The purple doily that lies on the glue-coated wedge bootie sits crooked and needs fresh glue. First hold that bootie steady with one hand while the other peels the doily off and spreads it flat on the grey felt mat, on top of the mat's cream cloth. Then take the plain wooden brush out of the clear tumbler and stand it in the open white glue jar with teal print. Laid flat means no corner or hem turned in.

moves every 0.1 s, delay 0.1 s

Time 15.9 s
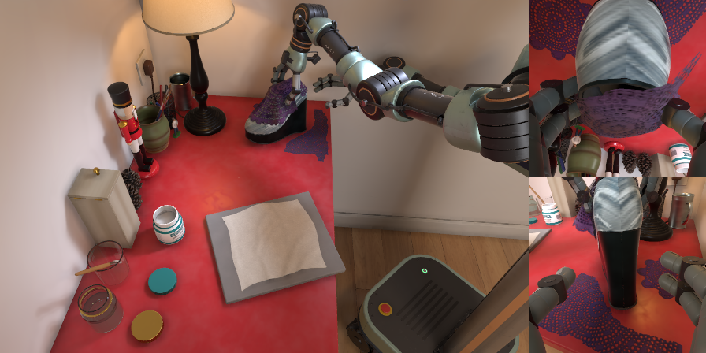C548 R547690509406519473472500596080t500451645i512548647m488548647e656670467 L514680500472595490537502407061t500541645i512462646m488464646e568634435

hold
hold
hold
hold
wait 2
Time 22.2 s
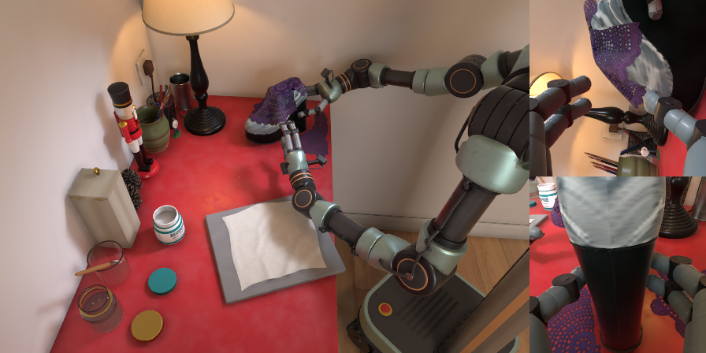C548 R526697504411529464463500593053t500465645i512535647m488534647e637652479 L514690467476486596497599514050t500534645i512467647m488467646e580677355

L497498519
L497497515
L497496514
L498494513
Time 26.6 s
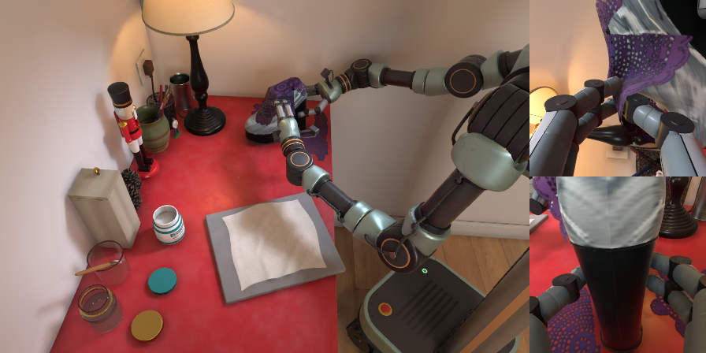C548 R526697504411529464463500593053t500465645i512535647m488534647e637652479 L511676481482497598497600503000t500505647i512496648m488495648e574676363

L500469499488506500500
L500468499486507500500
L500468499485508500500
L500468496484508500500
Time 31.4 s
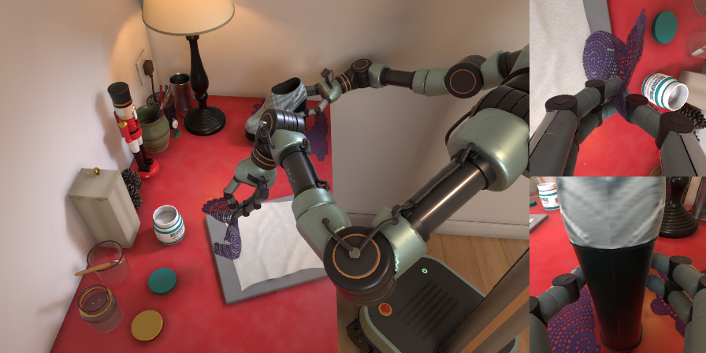C548 R526697504411529464463500593053t500465645i512535647m488534647e637652479 L485680390459590485410457494000t500505646i512497648m488495648e537629324

hold
hold
hold
hold
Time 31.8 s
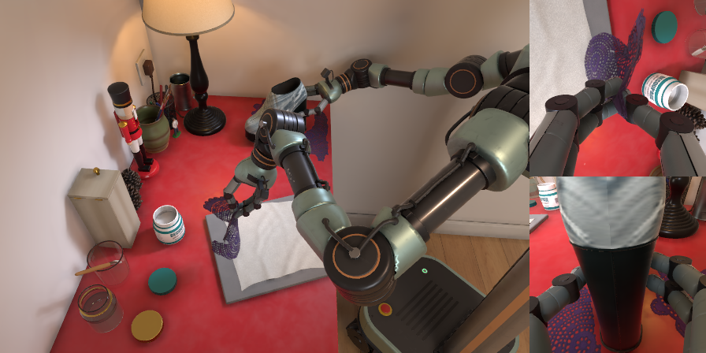C548 R526697504411529464463500593053t500465645i512535647m488534647e637652479 L485680390459590485410457494000t500505646i512497648m488495648e537629324

hold
hold
hold
hold
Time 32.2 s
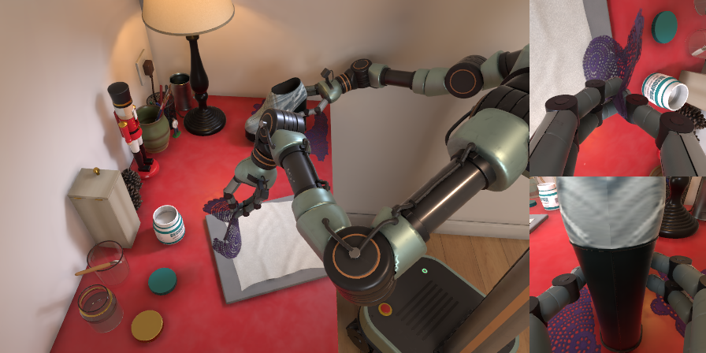C548 R526697504411529464463500593053t500465645i512535647m488534647e637652479 L485680390459590485410457494000t500505646i512497648m488495648e537629324

hold
hold
hold
hold
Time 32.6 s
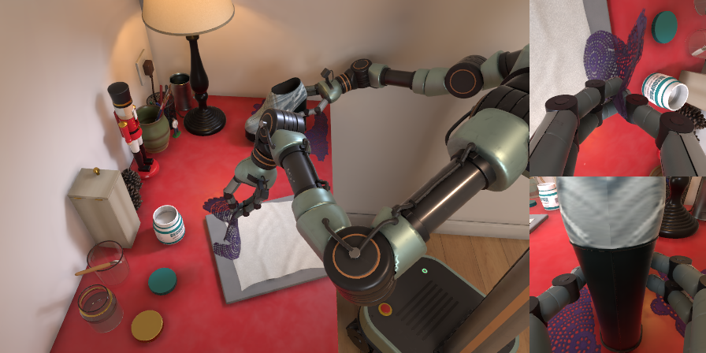C548 R526697504411529464463500593053t500465645i512535647m488534647e637652479 L485680390459590485410457494000t500505646i512497648m488495648e537629324

hold
hold
hold
hold
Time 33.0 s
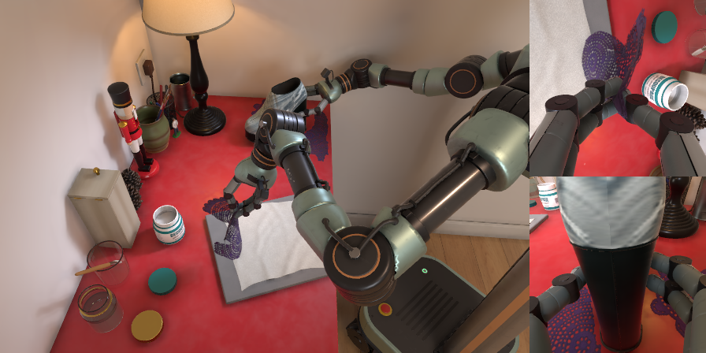C548 R526697504411529464463500593053t500465645i512535647m488534647e637652479 L485680390459590485410457494000t500505646i512497648m488495648e537629324

hold
hold
hold
hold
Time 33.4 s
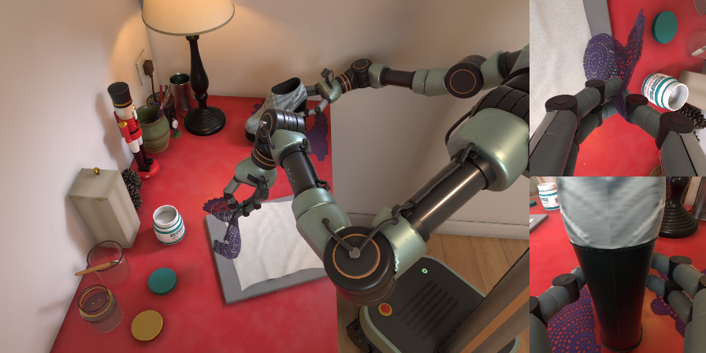C548 R526697504411529464463500593053t500465645i512535647m488534647e637652479 L485680390459590485410457494000t500505646i512497648m488495648e537629324

hold
hold
hold
hold
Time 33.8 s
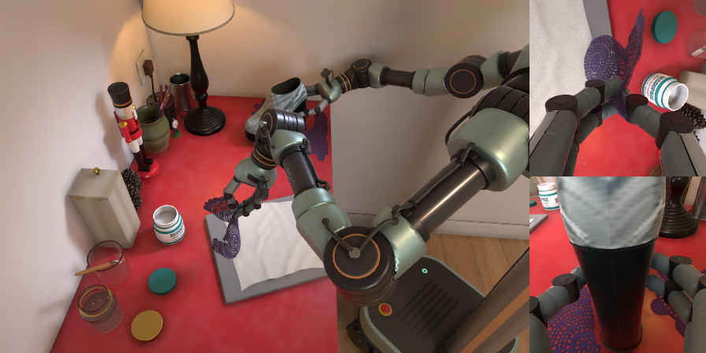C548 R526697504411529464463500593053t500465645i512535647m488534647e637652479 L485680390459590485410457494000t500505646i512497648m488495648e537629324

hold
hold
L507508499499500502500
L513517499499500505500
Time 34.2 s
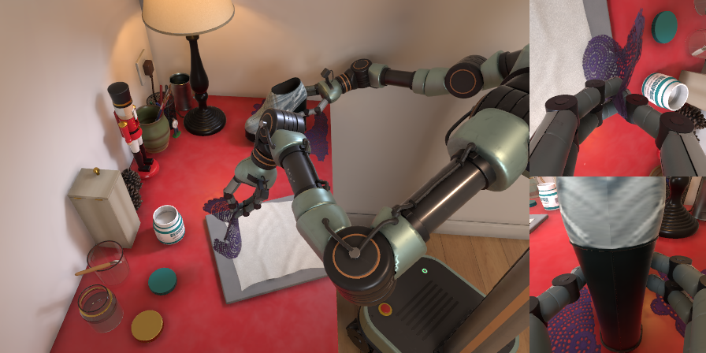C548 R526697504411529464463500593053t500465645i512535647m488534647e637652479 L485681390458589485410456494000t500505646i512497648m488495648e538630324

L517523499498500506500
L517522499497501507500
L518523499497501507500
L518522499498500507500
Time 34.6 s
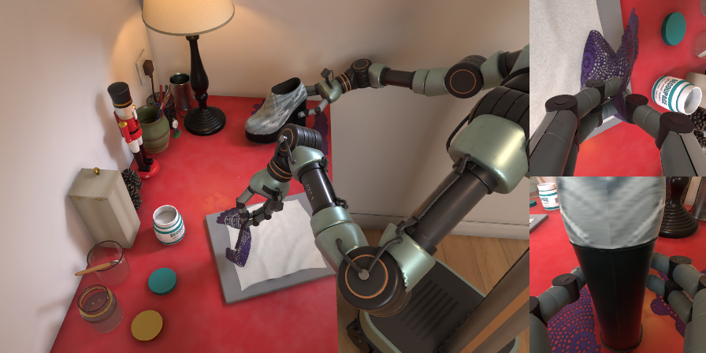C548 R526697504411529464463500593053t500465645i512535647m488534647e637652479 L492691390449584482415448497000t500505646i512497648m488495648e548646325

L518521499497500507500
L519521499497500508500
L519519500497501508500
L520519499497501508500
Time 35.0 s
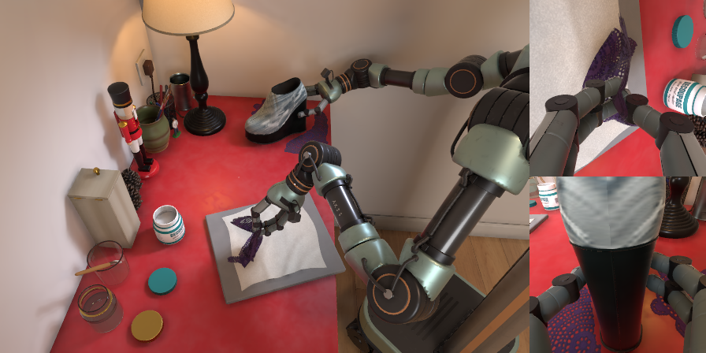C548 R526697504411529464463500593053t500465645i512535647m488534647e637652479 L499700389441578479420439499000t500504646i512497648m488495648e566662329

L519517500496501508500
L517515500496500508500
L517514501497500508500
L516512501497501507500
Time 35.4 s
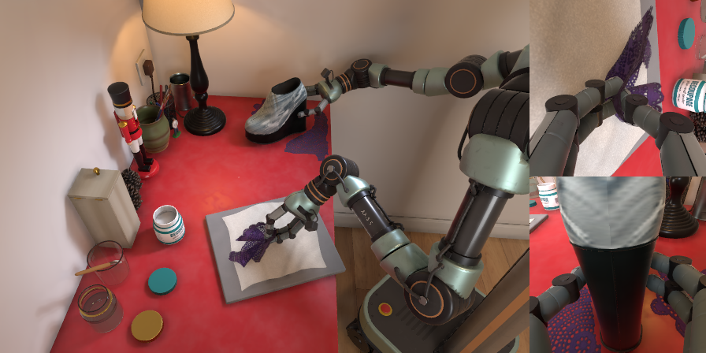C548 R526697504411529464463500593053t500465645i512535647m488534647e637652479 L506707390433570476428431503000t500504646i512497648m488495648e586672336

L510507500
L504501500
hold
hold
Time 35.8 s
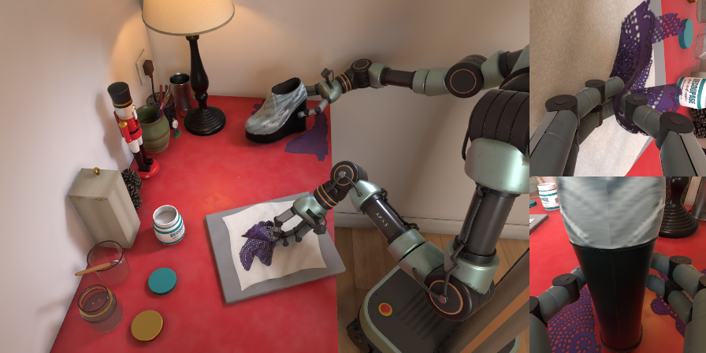C548 R526697504411529464463500593053t500465645i512535647m488534647e637652479 L508709390430567475430429505000t500504646i512497648m488495648e593674338

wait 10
R501498499
hold
hold
hold
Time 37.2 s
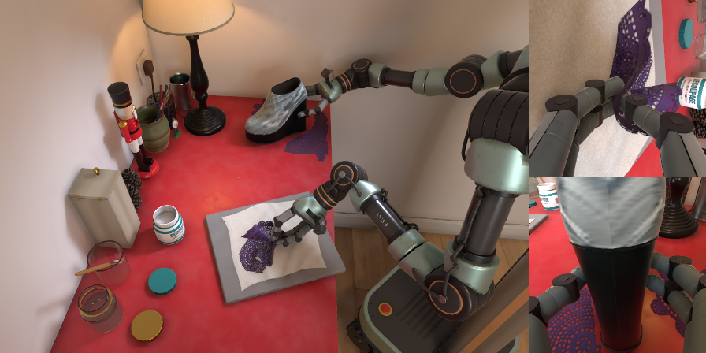C548 R526697504411529464463500593053t500465645i512535647m488534647e637652479 L508709390430567475430429505000t500504646i512497648m488495648e592674338

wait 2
L502499499
L507497499
L513494500
L516495501
L516498500
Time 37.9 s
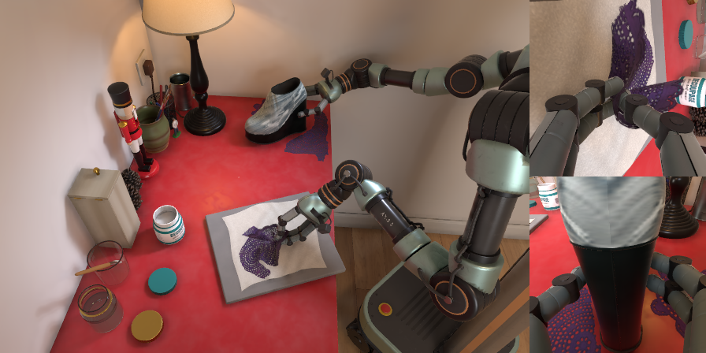C548 R526697504411529464463500593053t500465645i512535647m488534647e637652479 L513708390430567475430429505000t500504646i512497648m488495648e597674338

L516501500
L514502500
L509501500
hold
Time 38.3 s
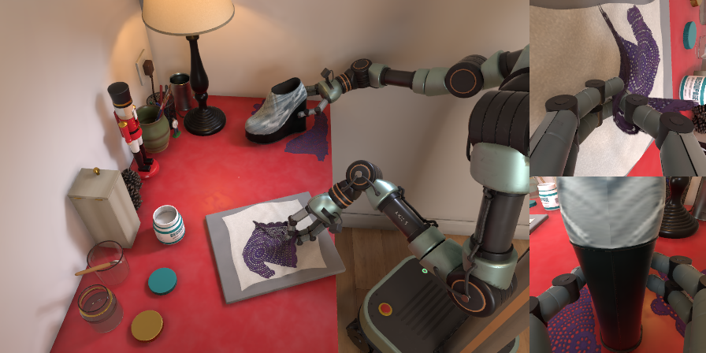C548 R526697504411529464463500593053t500465645i512535647m488534647e637652479 L518709390430567475430429505000t500504646i512497648m488495648e605674340

hold
hold
hold
hold
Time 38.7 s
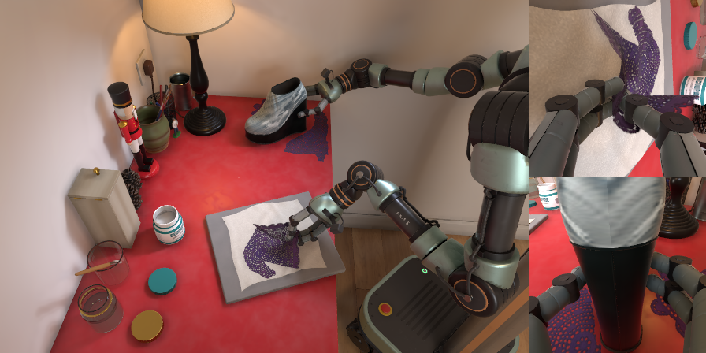C548 R526697504411529464463500593053t500465645i512535647m488534647e637652479 L518709390430567475430429505000t500504646i512497648m488495648e605674340

hold
hold
hold
hold
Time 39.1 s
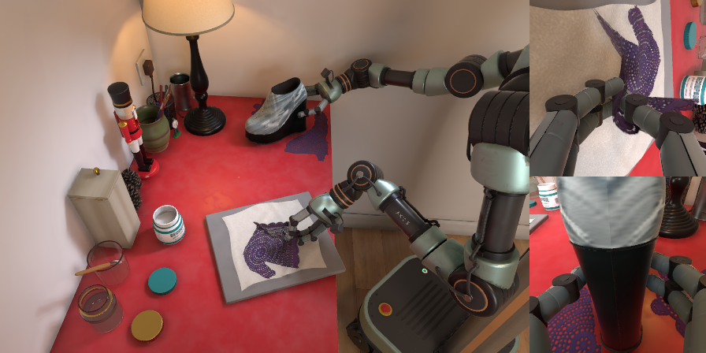C548 R526697504411529464463500593053t500465645i512535647m488534647e637652479 L518709390430567475430429505000t500504646i512497648m488495648e605674340

hold
hold
hold
hold
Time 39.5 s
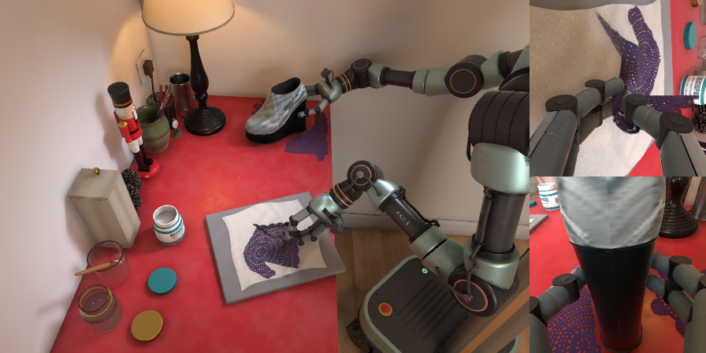C548 R526697504411529464463500593053t500465645i512535647m488534647e637652479 L518709390430567475430429505000t500504646i512497648m488495648e605674340

L500499503496503499500
L499499507493507498500
L499499510491508498500
L499498510491508497500
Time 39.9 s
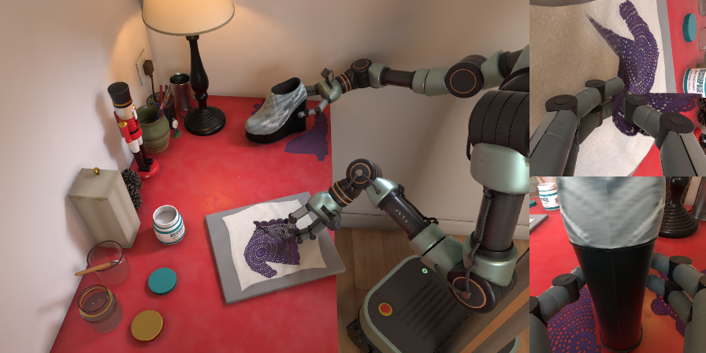C548 R526697504411529464463500593053t500465645i512535647m488534647e637652479 L517709393430567475429432516000t500504646i512497648m488495648e606676344

L499498509492508497500
L499498507493507497500i500512494m500512494
L500499504496504499500t500491495i500506496m500507496
Lt500503498i500496498m500497498
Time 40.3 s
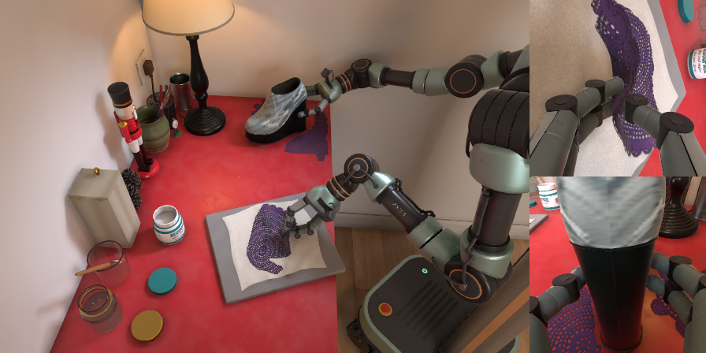C548 R526697504411529464463500593053t500465645i512535647m488534647e637652479 L516708396430567475429436529000t500504646i512497648m488495647e606677348

Lt500511499i500488499m500490499
Lt500513500i500487500m500489500
Lt500511500i500489500
Lt500504500i500496500m500496500
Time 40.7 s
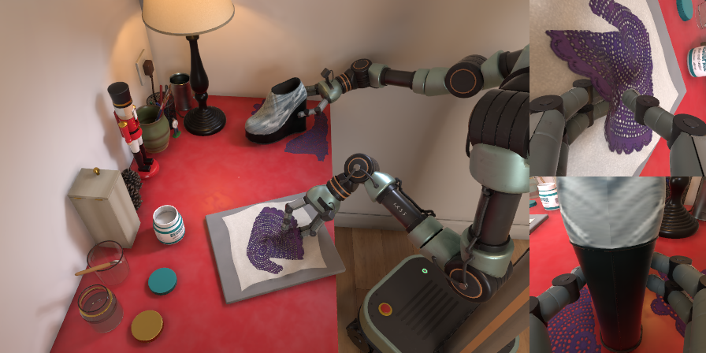C548 R526697504411529464463500593053t500465645i512535647m488534647e637652479 L516708396430567475429436530014t500516645i512485647m488485647e607677348

Lm500499500
hold
hold
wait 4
Rt500513497i500490498m500490498 L508498501500503498500
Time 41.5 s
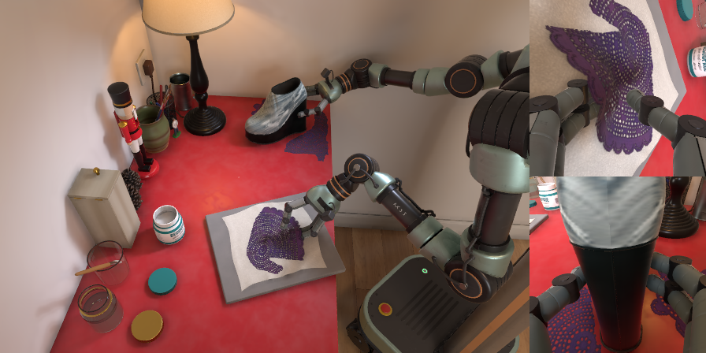C548 R526697504411529464463500593053t500465645i512535647m488534647e637652479 L516709396430567475429436530016t500517645i512484646m488484647e607677348

Rt500499500i500499500m500499500 L516498502501505497500
Rt500499500i500501500m500502500 L520499502502506496500
Rt500498500i500503500m500503500 L519498502501506496500t500505500i500495500m500495500
Rt500497500i500504500m500504500 L518496502501505496500t500510500i500490500m500490500
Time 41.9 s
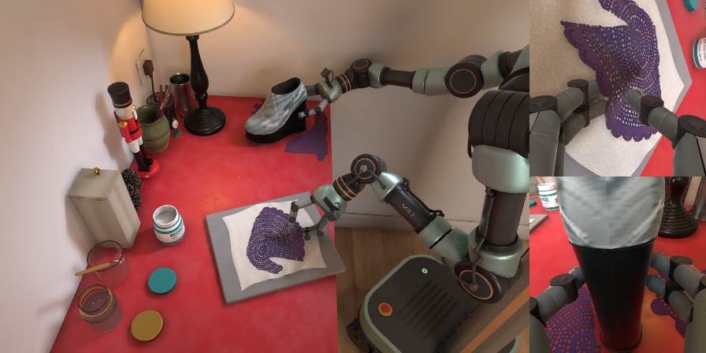C548 R526697504411529464463500593057t500462645i512537647m488536647e637652479 L523708397432570481428439534016t500517645i512484646m488484647e614675347

Rt500493500i500508500m500508500 L517492502501505495500
Rt500489500i500510500m500511500 L513481502502504492500
L509470501502502490500
Rt500495500i500504500 L506467501502501491500
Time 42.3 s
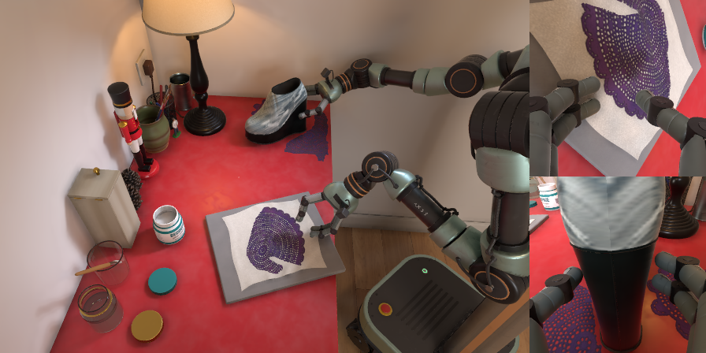C548 R526697504411529464463500593074t500454645i512546647m488545647e637652479 L529703398438577486425446537035t500526645i512475646m488475647e613675346

L505473500502501492500
L504483500
L502492499500500498500
hold
